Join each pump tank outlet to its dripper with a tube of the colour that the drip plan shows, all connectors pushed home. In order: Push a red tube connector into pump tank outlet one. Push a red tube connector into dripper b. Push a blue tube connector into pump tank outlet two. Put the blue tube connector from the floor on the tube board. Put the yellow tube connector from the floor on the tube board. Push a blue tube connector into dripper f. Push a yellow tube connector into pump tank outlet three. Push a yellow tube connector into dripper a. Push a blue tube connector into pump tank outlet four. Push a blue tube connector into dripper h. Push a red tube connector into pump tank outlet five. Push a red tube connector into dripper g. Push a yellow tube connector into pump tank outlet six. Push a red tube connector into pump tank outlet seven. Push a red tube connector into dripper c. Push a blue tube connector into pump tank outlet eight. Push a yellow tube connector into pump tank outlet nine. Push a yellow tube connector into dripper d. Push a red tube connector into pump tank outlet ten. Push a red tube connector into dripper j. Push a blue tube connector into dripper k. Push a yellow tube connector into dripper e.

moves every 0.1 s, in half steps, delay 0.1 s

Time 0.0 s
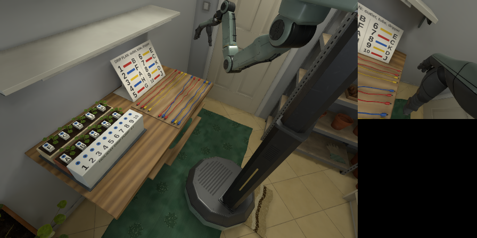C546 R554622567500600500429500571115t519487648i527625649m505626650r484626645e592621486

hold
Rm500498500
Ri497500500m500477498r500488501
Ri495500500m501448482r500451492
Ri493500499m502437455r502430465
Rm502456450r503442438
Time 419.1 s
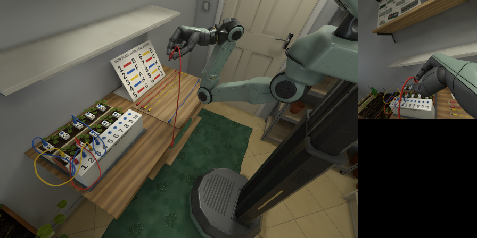C546 R501577406446552434416476549000t520543648i521570650m508554576r487552567e550644437

R502502412481474490500
R503502405483472489500
R504502401486472491500
R502514402487474488500
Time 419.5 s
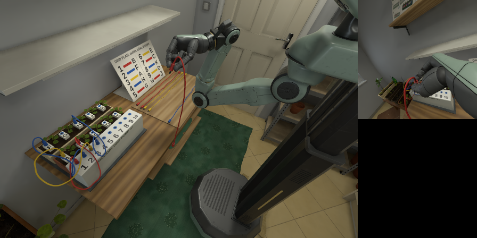C546 R502578384466547419406488532000t520543648i521570650m508554576r487552567e542644427

R501532410489476486500t503511497i502490497
R501562436493482485500t502510497i501491497
R501588467499488486500t502511497i501490497
R499600488501494485500t503513496i502488496
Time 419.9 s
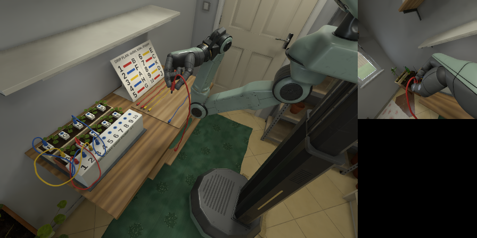C546 R503588367484544411402499518000t520543648i521570650m508554576r487552567e545655413

R500602498505498487500i502487496
R500594500516496497500
R500580498522494506500t502513496
R498566500512500499500
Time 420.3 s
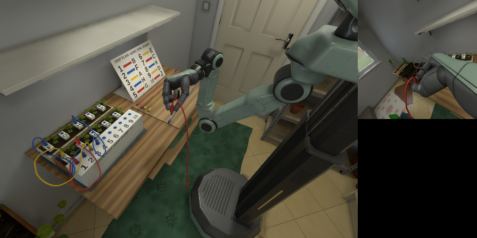C546 R503610366490551414401504514000t520543648i521570650m508554576r487552567e559668404

R496558501501508487500
R492560502499516484500t503511497i502489496
R487564499503520483500t502507498i501494498
R475564497509524486500t502508498i501492498
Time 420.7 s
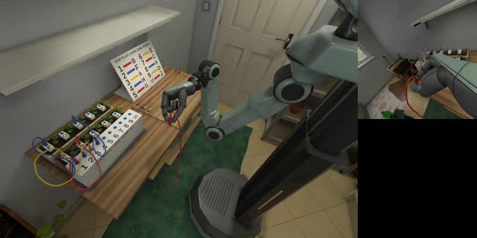C546 R502624366488554416403512522000t520543648i522570650m508554576r487552567e568675398

R464560495518528490500t502510497i501491497
R460548494523530493500t502511497i502489496
R462532494524528497500t502512496i502487495
R464520493524528499500t502513496
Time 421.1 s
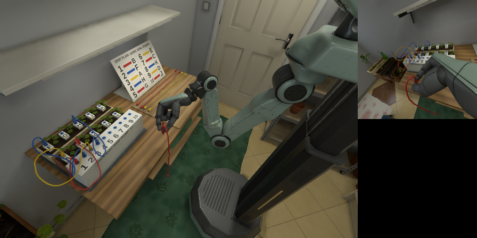C546 R493637366476565428410514542000t520543648i522570650m508554576r487552567e571677389

R466514495525530501500
R466510493525530501500
R461508492524528497500
R451506492525528495500
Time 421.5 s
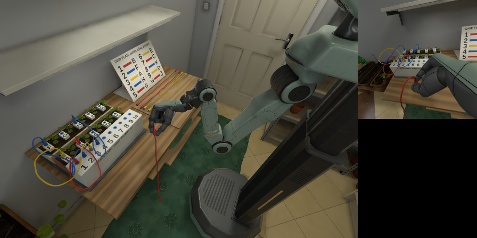C546 R485641365464577447422505562000t520543648i521570650m508554576r487552567e567675379

R441508492525524493500
R425514491517516492500
R409518495509510494500
R402522500505504497500
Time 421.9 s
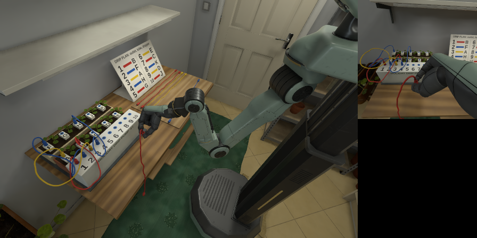C546 R470644364462586465432500573000t520543648i521570650m508554576r487552567e558670372

R403526504
R415532514
R432532518
R462520514
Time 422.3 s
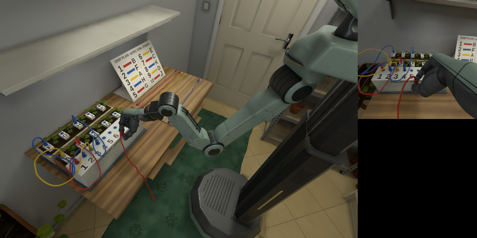C546 R451651366464587467433500574000t520543648i521570650m508554576r487551567e552667374

hold
R498498500t502511497i502490497
R500498500t502507498i501494498
Rt501505499i500495499r500500501
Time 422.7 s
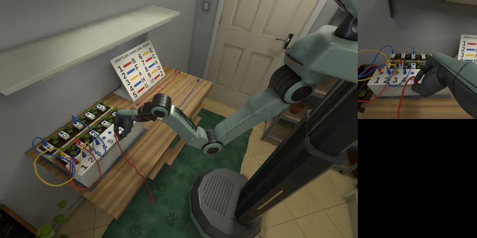C546 R448653368463587467433499574000t520543648i522570650m508554576r487551567e552667374

Rm500499501
hold
Ri501494498r500500501
hold
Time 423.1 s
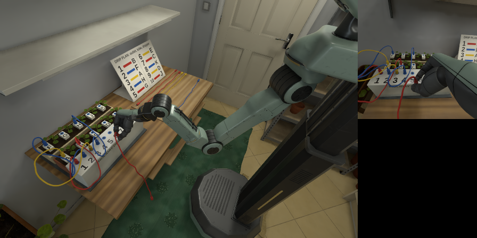C546 R448653368463587467433499574001t520542649i521571650m508553577r487552568e552667374

hold
hold
hold
hold
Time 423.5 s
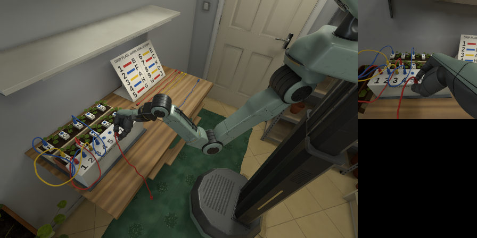C546 R448653368463587467433499574001t520542649i521570650m508553577r487552569e552667374

hold
hold
R472502512498500498500
R445504522496500499500
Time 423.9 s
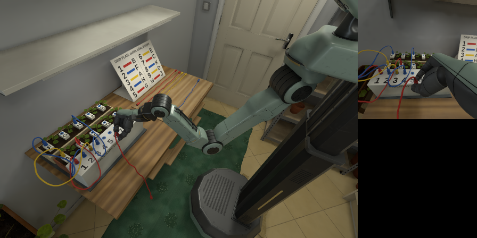C546 R447653368463587467433499574001t520542649i522570650m508553577r487552569e551666375

R434504528494500501500t502507498m500500501
R436506528t502509497i501493498m500501500
R440508525496502501500t502510497i501492497r500500499
R445512522496502501500t502511497i502490497m500501499
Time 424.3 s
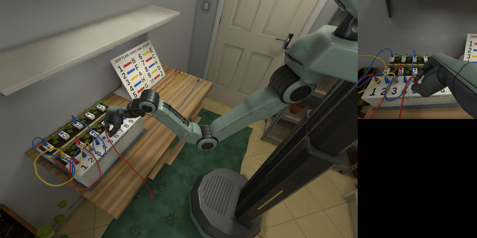C546 R433654374463586464433502574000t520543648i521570650m508554577r487552569e543660378

R463524516t502512496i502488496m500500499
R481534508t502513496i502487496
R495528503
R500516502t501508497i501491497
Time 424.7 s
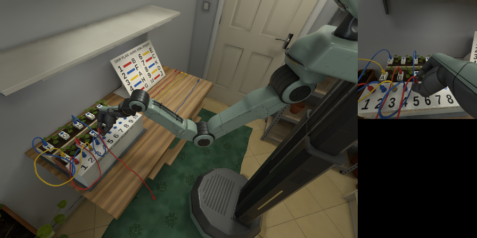C546 R426660376463585463433503574000t520543648i522570650m508554576r487552568e543659380

Rt501505499i500495499
Rm500500501
Rr500500501
Ri501494498
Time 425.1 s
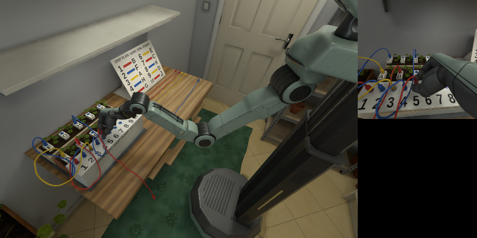C546 R426661376463585463433503574001t520542649i521571650m508554576r487552568e543660380

R500500500
R500506498
R500512498
R500510498
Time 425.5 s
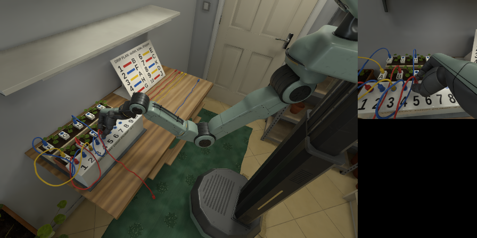C546 R426662376463585463433503574001t520542649i521571650m508554577r487552569e544660380

hold
Rt501508498i501493498
R500504500t501509497i501492497r500500499
Rt501510497i501491497m500500499
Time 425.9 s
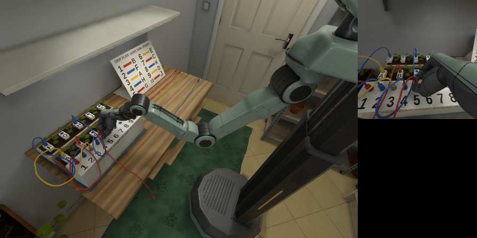C546 R426663376462585463433503574001t520542649i522570650m508554577r487552569e544660380

Rt502516495i502486495
R500506500500500498500t502518494i503483494
R502508500
R502510500
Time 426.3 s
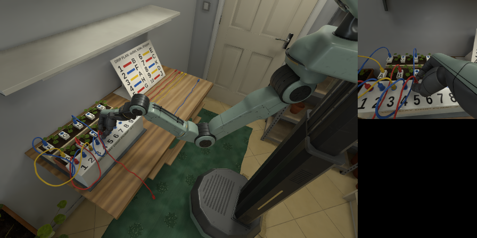C546 R426663376463585463433503574000t520543648i522570650m508554576r487551568e544660380

Ri503483494
R500510500
hold
hold
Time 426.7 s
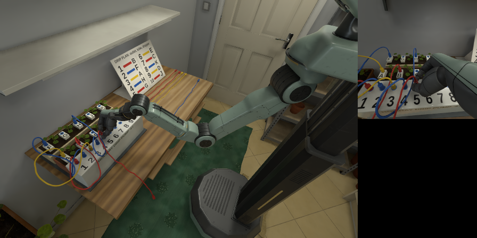C546 R426663376463585463433503574000t521543648i523570650m508554576r487551568e544661380

hold
R500508500
R500498500
R500488500500500500500t501515495i501485495
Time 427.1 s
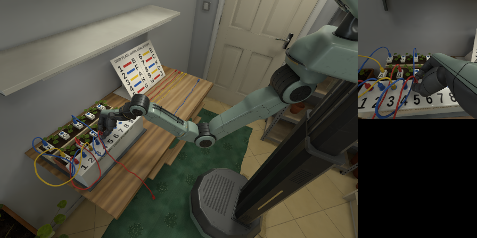C546 R426663376463585463433503574000t521543648i523570650m508554576r487551568e544660380

R498488500t501512496i500488496
R500492500t501507498i500493498r499500499
R505496503t502505498i501494498
R507500503r500500501
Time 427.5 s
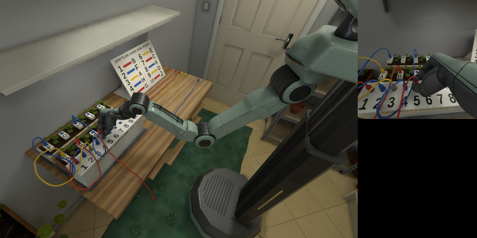C546 R426661376463585463433503574000t520543648i521571650m508554576r486552567e543660380

R505504503i501494498m500500501
R500506502i501495499
R500508500
R500510500
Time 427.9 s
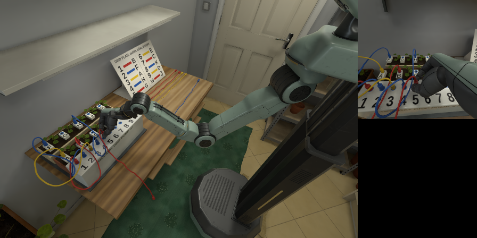C546 R427662377463585463433503574001t520542648i522571650m508554577r486552568e544661380

hold
hold
Rt500505499m500500501
hold
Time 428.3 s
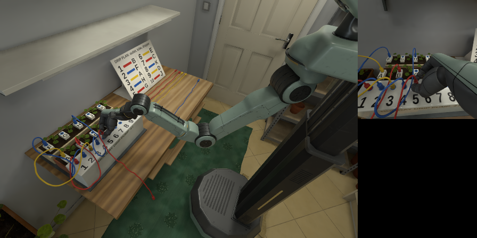C546 R427663376463585463433503574001t521543648i522571650m508554577r486552569e544661380

R500498500t500506499i500493498
R500494500t501508498i501492497m500500499
R500492500t501507498i501494498r500500499
R500492500t501506498i501495498
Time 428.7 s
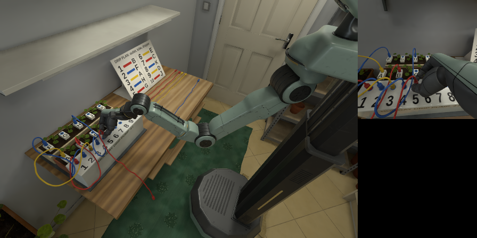C546 R427662376463585463433503574001t520542648i522570650m508554577r486552568e544661380

Rm500500501r500499500
R496498499
R494502499r500500501
R496504501
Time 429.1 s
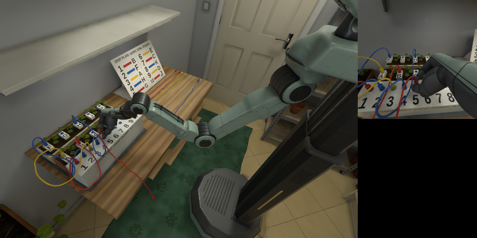C546 R426661376463585463433503574001t520543648i522571650m508554577r486551568e543660380

R500508500
R502510500
R500508500
hold
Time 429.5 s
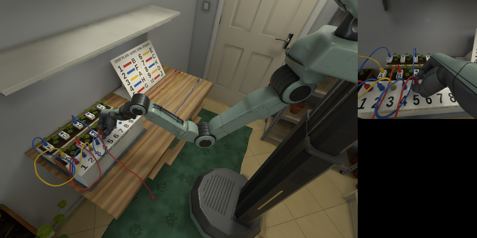C546 R426663376462585463433503574000t520543648i522571650m508554578r486551569e544661380

Rt501507498i501493498
Rt501508498i501491498m500500499r500500499
Rt501510497i501490497
Rt501511497i502489496
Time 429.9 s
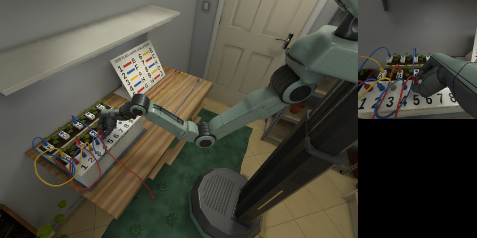C546 R426663376462585463433503574000t520543648i522570650m508554577r486551568e544661380

Rt501512497i502488496m500500499
Rt501513496i502487496
hold
Rr500501499
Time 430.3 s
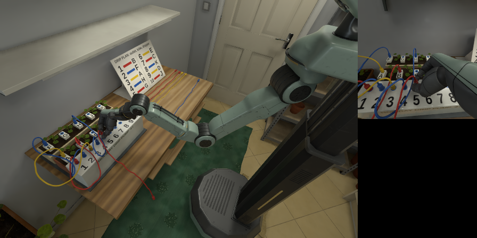C546 R426663376462585463433503574000t520543648i522570650m508554576r486551568e544661380

R500496500
R500492500
R500492500t501510497i501490496
R502494500t501505499i500494498
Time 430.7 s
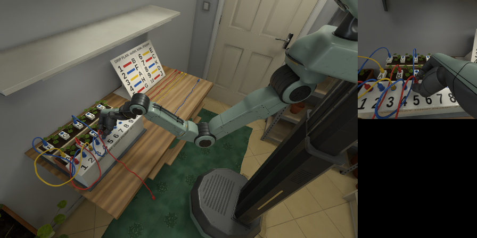C546 R426662376463585463433503574000t520543648i522570650m508554576r486552567e544660380

R502496498i501495498r500499501
R501500496m500500501
R501504496r500499502
R500506498
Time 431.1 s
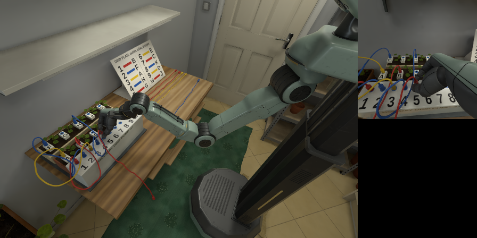C546 R426662376463585463433503574001t520542649i522570650m508554576r486551568e544660379

R500508500
R500510500
hold
Rt501507498i500494498m500500501
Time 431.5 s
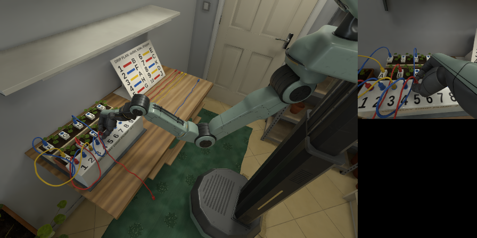C546 R426663376462585463433503574001t520542649i522570650m508554577r486551569e544661379

Rt501508498i501492498m499500500r500500499
Rt501510497i501491498m500500499r500501499
Rt501511497i501489497
R500496500t502513496i502488496
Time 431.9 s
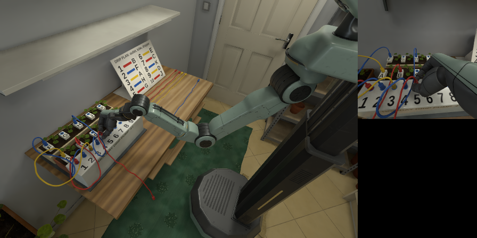C546 R426663376462585463433503574000t520543648i522570650m508554576r486551568e544661379

R500488502i502487496r500500499
R500488502t501509497i501491497
R500494500t501505499i501495499
Rr500500501
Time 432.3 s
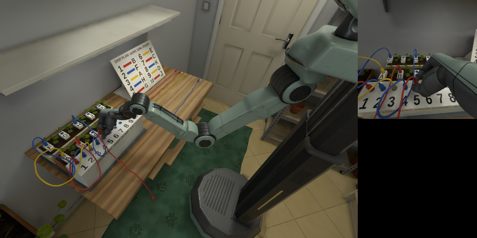C546 R426661376463585463433503574000t520543648i521570650m508554576r486552567e543660380

R500498500m500500501
hold
hold
R503498504491500508500
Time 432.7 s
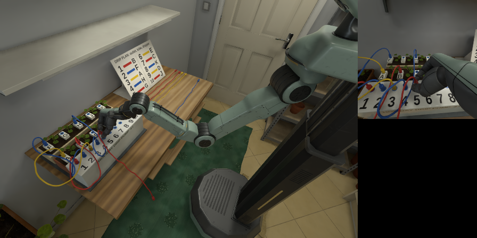C546 R426661376463585463433503574001t520542649i522570650m508554577r486552568e543660380

R503496505483500516500
R503496505482500520500t501507498i500494498m500500501r500499501
R503496505483502518500t501506498
R503498504490502510500t502507498i501494498
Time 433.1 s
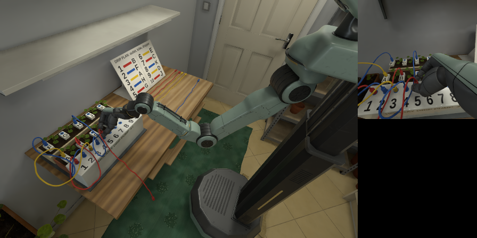C546 R426660376453576454433503574000t520543649i521570650m509554577r486551569e550665382

R500498502497500505500
hold
hold
R500504498
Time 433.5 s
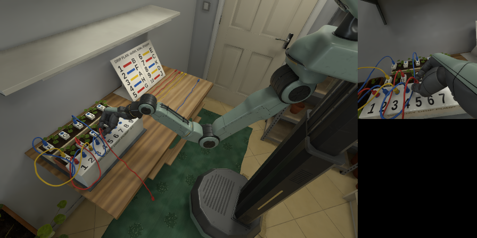C546 R426659377451573452433503574000t520543649i522570650m509554578r486551569e550666383

R498508498
R498510498
R500510500
hold
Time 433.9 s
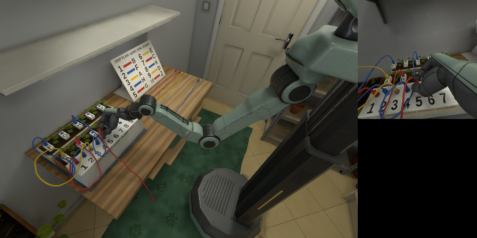C546 R426661376451573452433503574000t520543649i522570650m509554578r486551569e551666382

hold
hold
R500500500
hold
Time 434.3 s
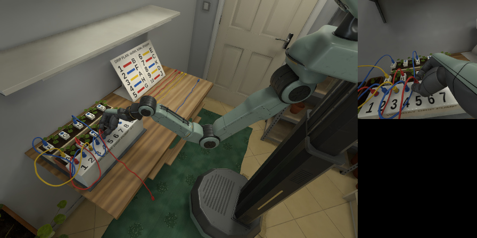C546 R426662376451573452433503574000t520543649i522570650m509554578r486551569e551666383

R495500495t501506499
R490502492t501505499i500495499m500499501r500500501
R492504493m500499502
R498506498i500495499r500499502
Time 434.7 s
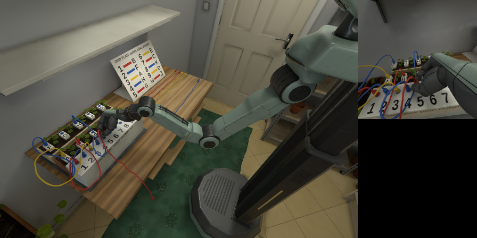C546 R425662375451573452433503574000t520543649i521570650m509553579r486551570e550666382

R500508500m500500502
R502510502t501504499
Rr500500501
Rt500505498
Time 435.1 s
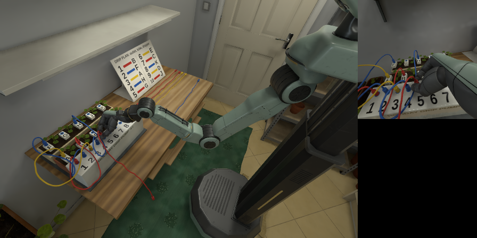C546 R425664375450573452433503574000t521543649i521569650m509553581r486550572e551666382

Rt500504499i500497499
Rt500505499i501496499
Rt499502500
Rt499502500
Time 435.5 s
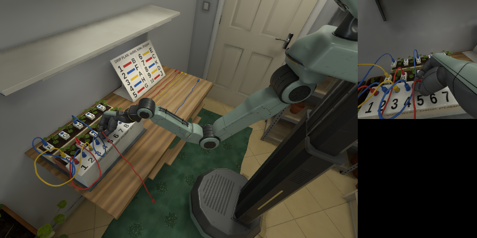C546 R425664375451573452433503574000t521547648i522566649m509553581r486550572e551666382

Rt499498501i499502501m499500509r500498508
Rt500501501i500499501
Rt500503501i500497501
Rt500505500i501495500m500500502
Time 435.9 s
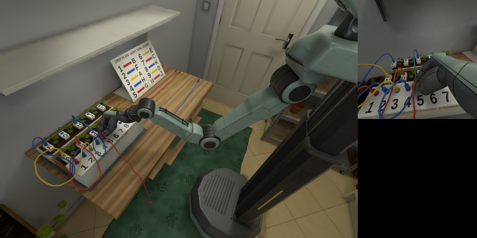C546 R425664375451573452433503574000t520547649i522566651m508553589r487548580e551666382

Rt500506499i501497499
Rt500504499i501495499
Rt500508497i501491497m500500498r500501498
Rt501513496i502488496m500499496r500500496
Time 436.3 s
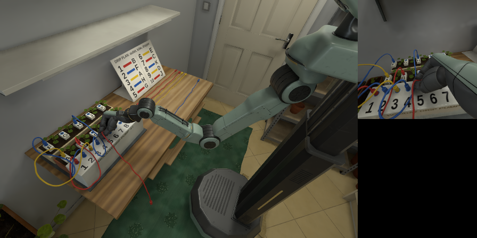C546 R425664375451573452433503574000t519549649i523563651m508553589r486548579e551666382

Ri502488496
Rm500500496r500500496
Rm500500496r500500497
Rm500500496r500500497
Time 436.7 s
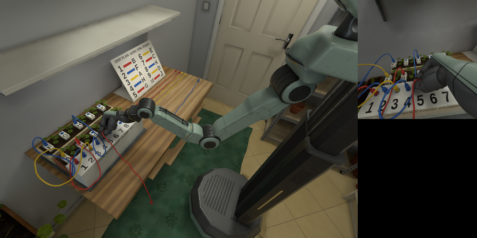C546 R425664375451573452433503574000t519550649i523563651m508552584r486548574e551666382

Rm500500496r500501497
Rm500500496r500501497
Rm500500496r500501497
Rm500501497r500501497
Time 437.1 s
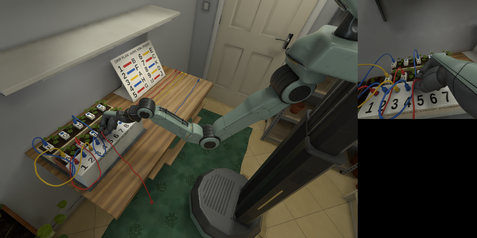C546 R425664375451573452433503574000t519550649i523563651m508552579r486549570e551666382

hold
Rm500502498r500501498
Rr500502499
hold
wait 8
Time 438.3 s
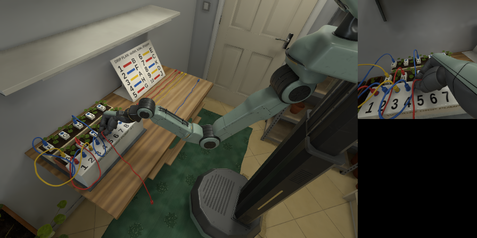C546 R425664375451573452433503574000t519550649i523563651m508554576r486552568e551666382

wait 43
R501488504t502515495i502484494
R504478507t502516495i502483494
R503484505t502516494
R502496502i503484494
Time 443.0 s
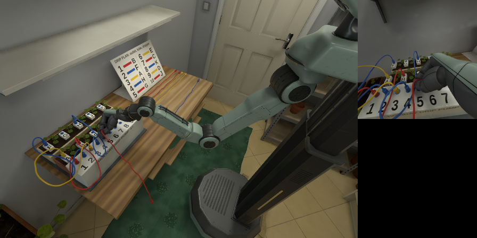C546 R425661376450573452433503574000t519550649i522563650m508554576r486552568e550666382

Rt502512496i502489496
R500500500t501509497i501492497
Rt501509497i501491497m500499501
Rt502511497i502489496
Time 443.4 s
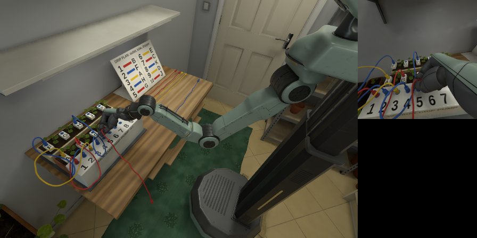C546 R425661376451573452433503574000t519550649i522564651m508554576r486552568e550666382

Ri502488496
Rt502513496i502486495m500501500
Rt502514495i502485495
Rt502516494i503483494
